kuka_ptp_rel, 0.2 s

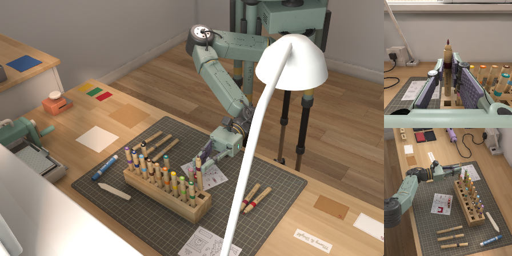R joints 98 106 -107 127 -5 -72 -66, 699 -408 180, 72 -70 0, -70 -72 0, 15. Torso joints 562. Camera 1405 -459 871, -78 4 -62, 10 99 -7

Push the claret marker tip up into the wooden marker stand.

PTP_REL {A1 -0.08, A2 -1.02, A3 -1.20, A4 -0.18, A5 -1.83, A6 0.27, A7 0.38}
GRIP(0.2)
